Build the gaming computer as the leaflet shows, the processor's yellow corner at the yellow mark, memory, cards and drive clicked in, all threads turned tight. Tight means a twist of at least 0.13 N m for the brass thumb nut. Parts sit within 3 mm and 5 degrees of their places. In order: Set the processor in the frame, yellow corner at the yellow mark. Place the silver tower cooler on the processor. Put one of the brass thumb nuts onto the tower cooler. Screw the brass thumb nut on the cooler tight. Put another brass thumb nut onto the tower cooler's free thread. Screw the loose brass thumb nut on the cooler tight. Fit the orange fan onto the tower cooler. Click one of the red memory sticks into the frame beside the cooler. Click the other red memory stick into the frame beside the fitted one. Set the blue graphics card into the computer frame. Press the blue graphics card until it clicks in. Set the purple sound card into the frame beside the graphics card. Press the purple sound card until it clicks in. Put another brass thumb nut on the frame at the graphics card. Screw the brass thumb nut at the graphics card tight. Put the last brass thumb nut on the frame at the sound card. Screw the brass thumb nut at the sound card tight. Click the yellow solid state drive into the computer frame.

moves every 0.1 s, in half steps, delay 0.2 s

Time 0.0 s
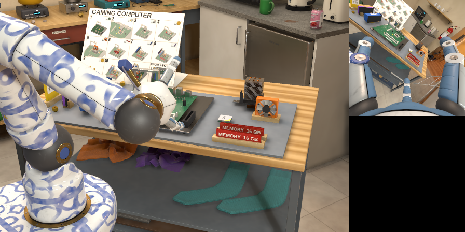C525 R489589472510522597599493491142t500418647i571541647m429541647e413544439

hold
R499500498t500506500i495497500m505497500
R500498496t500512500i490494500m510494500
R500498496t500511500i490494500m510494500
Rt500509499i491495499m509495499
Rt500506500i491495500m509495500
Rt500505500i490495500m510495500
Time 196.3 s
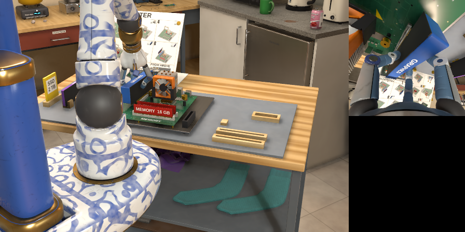C525 R462634607500594534406488533043t500477645i521523648m475523648e453525523

Rt500500504
hold
Rt500511499i497492498m502490498
Rt500517495
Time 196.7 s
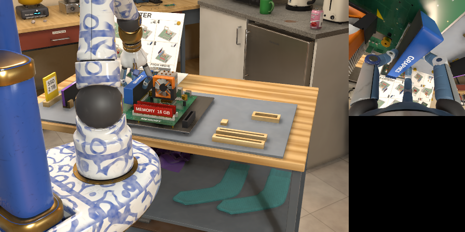C525 R462634607500594534406488533043t500470650i522517648m476518648e453524522

Rt500522490
R499498498
R499494498t500506496
R499490498t500509494
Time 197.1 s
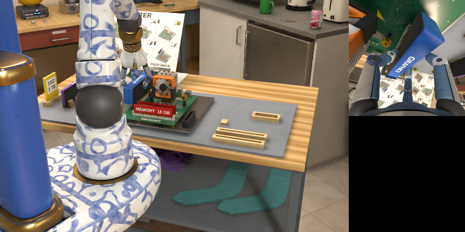C525 R462634607500594533406488533042t500473649i522519648m476520648e453524522

Rt500514492
Rt500520490
Rt500526488
Rt500526489
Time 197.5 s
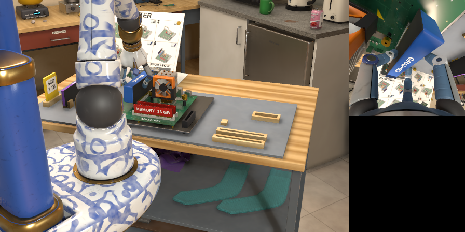C525 R462633607500594533406488533042t500471647i522517648m476518648e453524522

R500496500
R498498501503500501500
R498498501505500502500
hold
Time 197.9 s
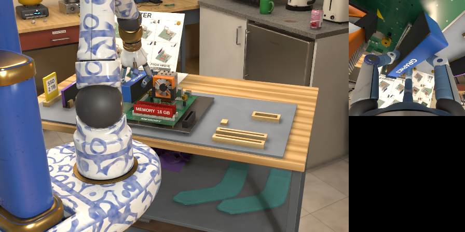C525 R462633607499594534406488533043t500475646i521521648m475521648e453524522

hold
hold
Rt500506501i498490499m503491499
Rt500512501i495483497m509484498
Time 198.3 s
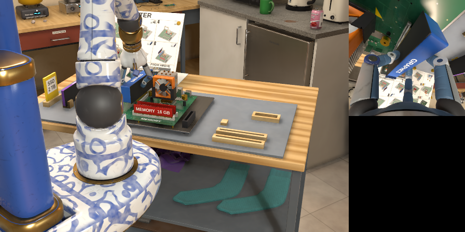C525 R462633607499594535407487533043t500475646i521521648m475521648e453524521

Rm509485498
Rt500517497i495488497m507488498
Rt500518496
Rt500518497i496489498m506489498
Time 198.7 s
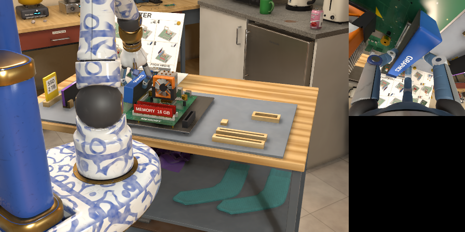C525 R462633607499593535407487533041t500470652i522516648m477518649e453524521

Rt500517497
hold
hold
hold
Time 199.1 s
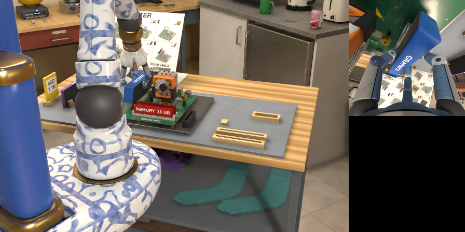C525 R462633607499594535407487533041t500471653i522516649m477518650e453524521

R500500500500500500500i496488497m507488497
Ri496487497m508487497
Ri495486497
Rm508486497
Ri496488498
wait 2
R500498500
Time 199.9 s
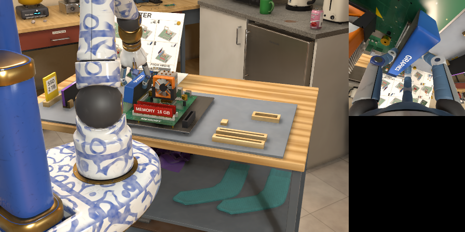C525 R462633607499594535407487533041t500470653i522515649m477517651e453524521

R500494500
R500492500
R499490498499500498500
R499492498499502494500
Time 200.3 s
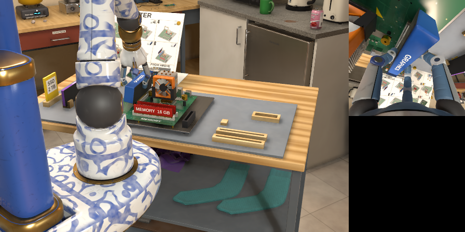C525 R462632607499594535407487533041t500469654i522514650m477516651e453524521

R497498499499504489500
R497500499500504487500
R496500500499502485500
R497498499499502489500
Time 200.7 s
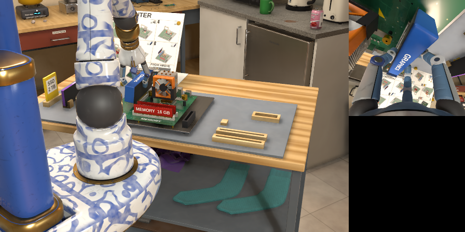C525 R461632607505594534407492535041t500469654i523514650m478516651e451524521

R497498499499502494500
hold
hold
hold
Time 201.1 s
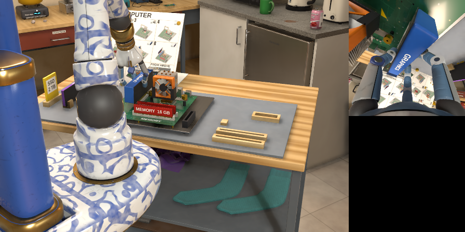C525 R461632607511594533407498536041t500468654i523514650m478516651e447524521

R500498500499502498500
R496498502500504496500
R495498503500504496500
R496498502
R500500500499500498500
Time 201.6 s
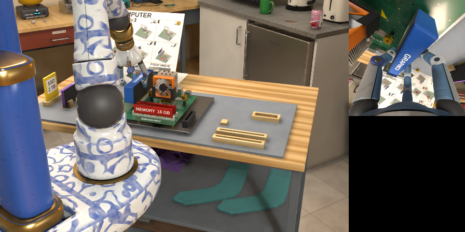C525 R461632607513594533407500538041t500468654i523514650m478516651e446524522

R500502500
R499504498
R499506498
R499506498
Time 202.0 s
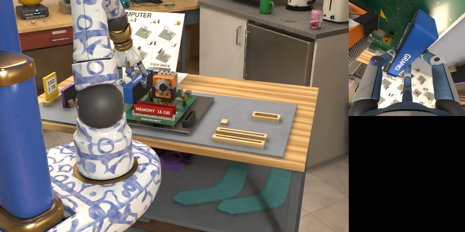C525 R460633608515594532408501538041t500468654i523514650m478516651e445525523

R499506498
hold
hold
R500504500t500514496i496494498m506492497
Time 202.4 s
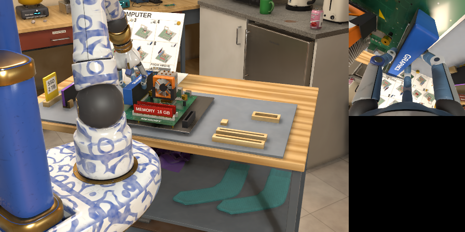C525 R460634607515593532408501538041t500469654i522514650m478516651e445525523

R498504501t500505499i499497499m502497499
Rt500499500i501500500m499500500
R500500500499500503500t500499500m499501500
R502484499497500504500t500499500i503501500m498501500
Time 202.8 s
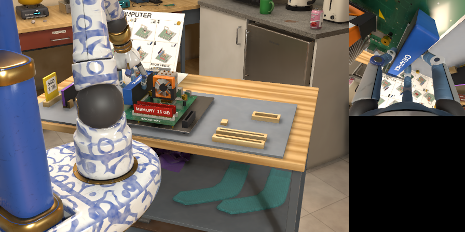C525 R460634608515593532408502538042t500467654i522514649m478516651e444525523

R506468499493498504500t500499499i503501500m497501500
R515466499476496510500t500498498i505502499m496501499
R524474499460494519500t500499495i507502497m495500497
R525484500457494520500t500498495i510503497m494501497
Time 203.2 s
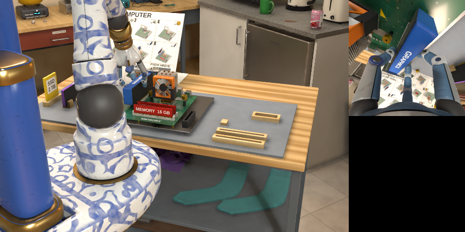C525 R460631607513594530407501538046t500466654i525516650m476518651e446525522

R521488501466494518500t500496496i513502496m491503498
R512494498481496510500i512501497m494503499
R506498499491498505500t500499499i506499498m498501499
Rt500501499i498499501m501499499
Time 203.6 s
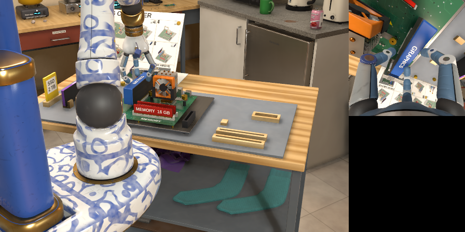C525 R465627607499600503406499534063t500462648i537522646m468519648e453530532

R499500498i494497501
Rt500504500i498500502m503498500
R496500502t500505500i496498501m504497500
R493502504t500505500i496498500m504497500
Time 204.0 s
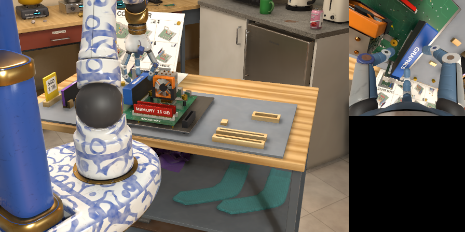C525 R465627607498600501406498533064t500463647i538521646m467519647e453531533

Rt500506500m504497500
Rt500506500i495498500m504498500
Rt500506500i496498500m504498500
Rt500506500i496498500m505498500
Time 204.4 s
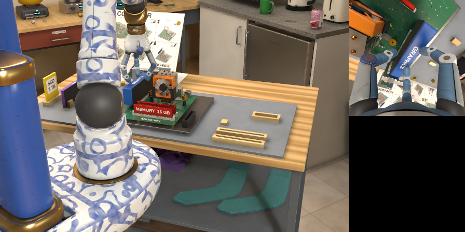C525 R464627607499600500406498533053t500469647i534519646m472516647e453531533

Rt500506500i496497500m504498500
Rt500506500i496497500m504497500
Rt500506500i496497500m504497500
Rt500506500i496498500m504497500
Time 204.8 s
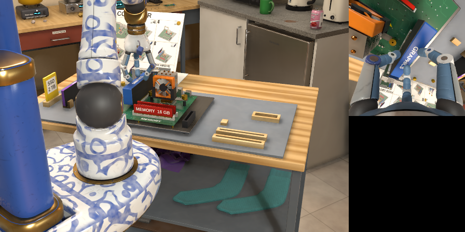C525 R464627607498600501406498533039t500478647i529517647m477513647e453531533

Rt500506500i496498500m505498500
Rt500506500i496498500m505498500
Rt500506500i496498500m505498500
Rt500506500i496498500m505497500
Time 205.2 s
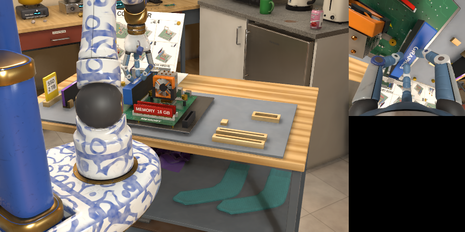C525 R464627607498600501406498533028t500484647i525514647m481510647e453531533

Rt500506500i496498500m505497500
Rt500506500i496498500m505497500
Ri496498500m505497500
Ri496497500m505497500
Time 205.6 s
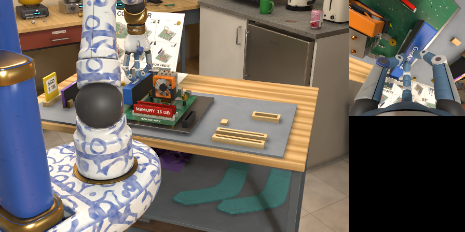C525 R464627607498600501406498533015t500492647i520512647m487508647e453531533

R500504500i496497500m505497499
R500508500i496497500m506496499
R500512500t500501499i495498500
R502512499i495498500
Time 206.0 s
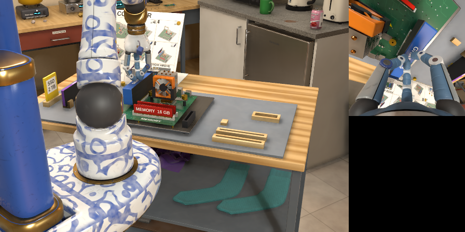C525 R464628607498600501406498533006t500495647i516509647m491505648e453531534

R504516498498498501500i495498500
R504520495i495497500
R504524495498500501500i495497500
R504528495i495497499
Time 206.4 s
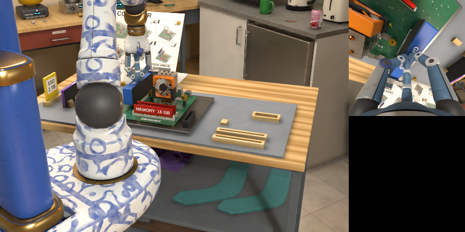C525 R464628607498600501405498532001t500495647i510506647m493504647e453531534

R504534495t500505497i493496496m507496496
R505538497t500522485i473484478m528484477
R505540497t500535470i460477455m541476453
R500502504500500500500t500539463i458474443m544473441
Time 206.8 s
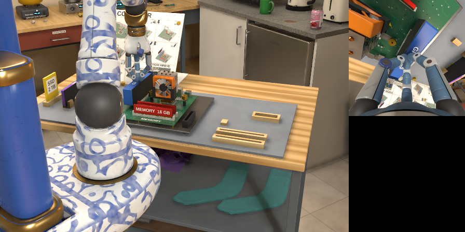C525 R464629607498600502405497533000t500495647i508505647m493504647e453531534

Ri459474445m543473443
R499500503t500537465
Ri459474446
hold
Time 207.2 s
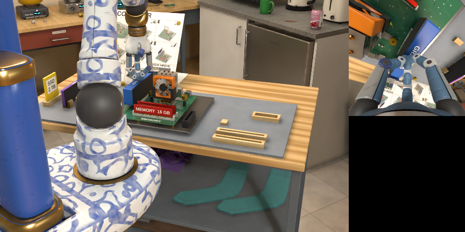C525 R464629608498600502405498533000t500497645i505505645m495505645e453531534

hold
R502482499
R502466499
R500472500
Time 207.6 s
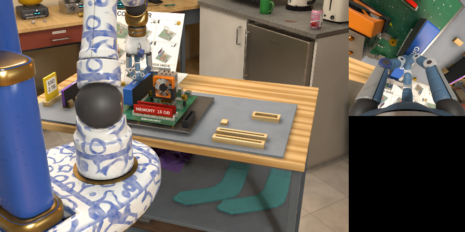C525 R465628608498600502405498533000t500497645i505505645m495505645e453531533

R500490500
hold
hold
R484498504502500499500t500536466i460475447m542474445
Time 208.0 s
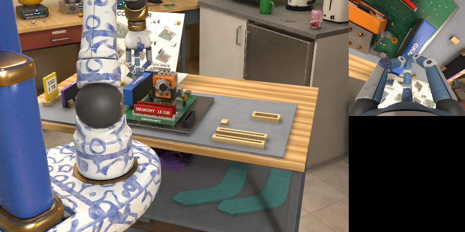C525 R465624607498600502405498533000t500497645i505505645m495505645e454530532

R464496510505500497500t500523479i469481466m532480465
R437494517509500495500t500495496i497497493m505496492
R415494524513500495500t500472502i520511502m479511502
R396492530515500494500t500472503i523514504m477514503
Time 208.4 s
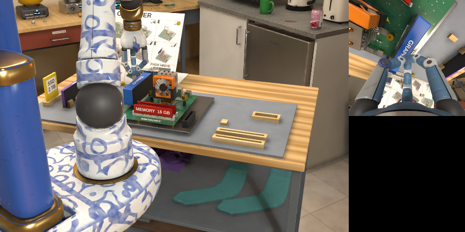C525 R460624609499600504405498533000t500496644i505504644m495504645e452530532

R391492530515502494500i520512504
R390492531517502493500t500493500m490506501
R388492532518500495500t500499500i503501500m497502500e444508497
R389492529518500495500m499500500
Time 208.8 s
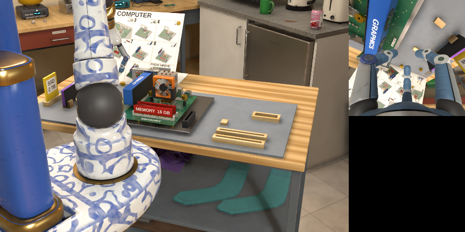C525 R435622616505599516406499533048t500468646i527517647m473517647e442530530

R391494530517500493500m500499500
R402514529515500494500
R420536524513500495500
R451552514t500501500i499499500m501499500
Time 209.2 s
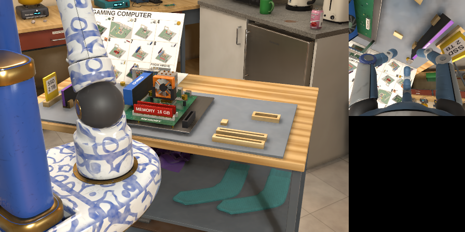C525 R415621621508596526406499533049t500468646i528517647m472517647e432532531

R479552504504500500500
R496534500
R500512500
hold
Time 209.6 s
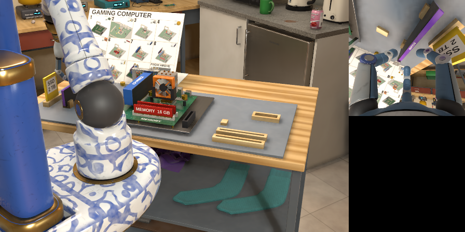C525 R406632624510595531406499534047t500469646i527516647m473516647e424538535

hold
R500516496
R498534492
R497542495
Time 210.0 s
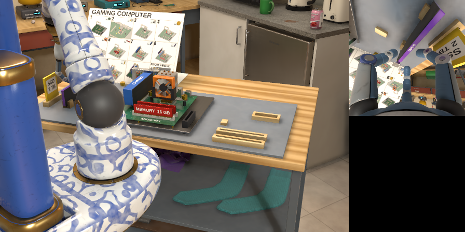C525 R406633624510595531406499534046t500469646i527516647m473516647e424538535

R498538496
R499524498
hold
hold
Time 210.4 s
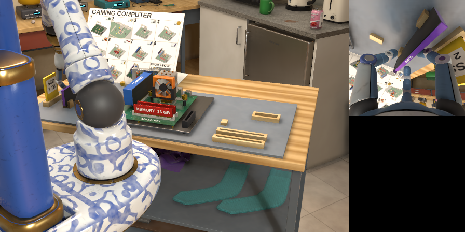C525 R405640623510595531406499534046t500469646i527516647m473516647e422540536

hold
Rt500505502i496497501m504497501
hold
Rt500505502i496497501m504497501
Rt500506502i496498501m504498501
Rt500507501i495498501m504498501
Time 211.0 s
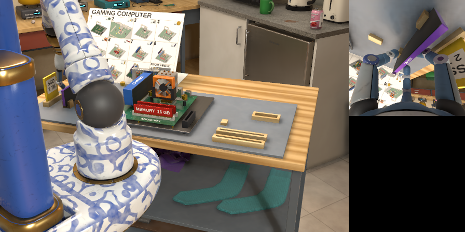C525 R405641623510595531406499534040t500472648i525514648m476514648e422541537

Rt500509499i495498500m505497500
Rt500511497i494497499m506497499
Rt500510498i494496499m507496499
Rt500508498i494496499m506496499
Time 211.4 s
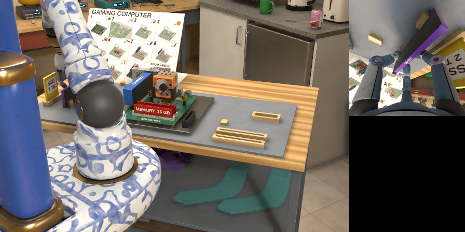C525 R405641623510595531406499534025t500482649i519511648m481511648e422541537

Rt500511497i494496499m506495499
Rt500514494i494494498m507494497
Rt500516492m506494497
Rt500509496
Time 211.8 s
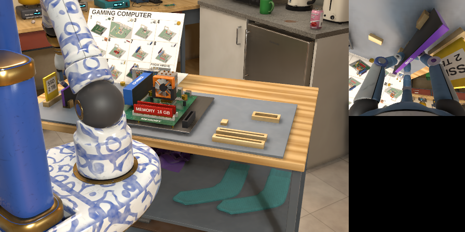C525 R405641623510594531406499534018t500487649i515510649m484510649e422540537

Rt500506497i496493498m503494498
Ri497494498
hold
Ri498495499
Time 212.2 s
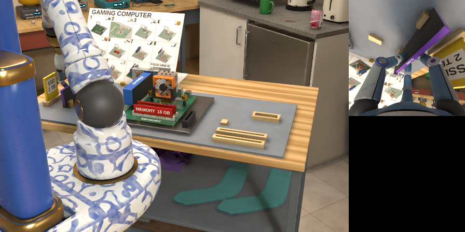C525 R405641623510595531406499534017t500487648i515511649m485511649e422540537

Rm502495499
hold
Rt500504498i495495498m504495498
Rt500507497i496494498m504494498
Rt500508496
Rt500510495m503494498
Ri497495498
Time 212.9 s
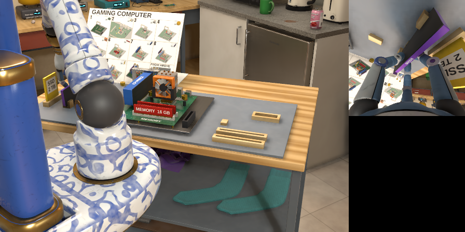C525 R405641623510595531406499534017t500487648i514510649m485511649e422540537

hold
hold
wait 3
R502474499
R506448499
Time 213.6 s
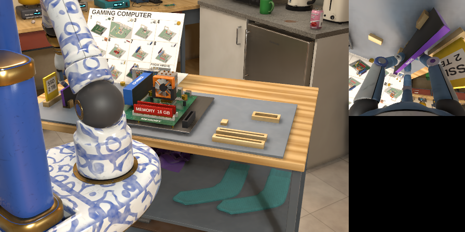C525 R405641623510595531406499534017t500487648i515511649m485511649e422540537

R528432497
R552434495
R575450492
R588470492
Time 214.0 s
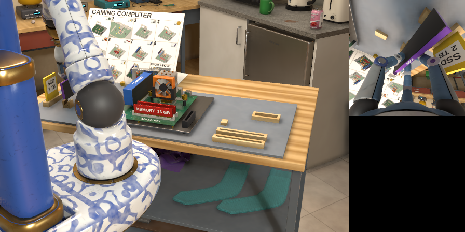C525 R407632623510594531406499533017t500487648i515511649m485511649e425537534

R595480491e536478483
R594482489
R594482489
R595484491
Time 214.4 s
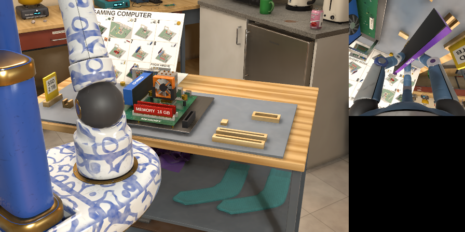C525 R425624622510594532406498533017t500487648i515511649m485511649e434531529

R590496491
R581514491
R555534494
R526548498
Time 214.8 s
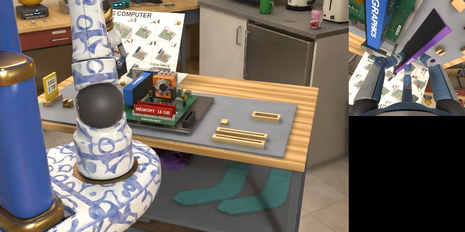C525 R445621620510594532406498533017t500487648i515511649m485511649e443527526

R506536499
hold
hold
hold
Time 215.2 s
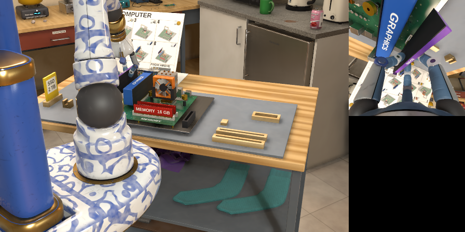C525 R452630619510594531406499533017t500487648i515511649m485511649e445528529

R504504495503496510500
R507510492505494518500
R508506494506496515500
hold
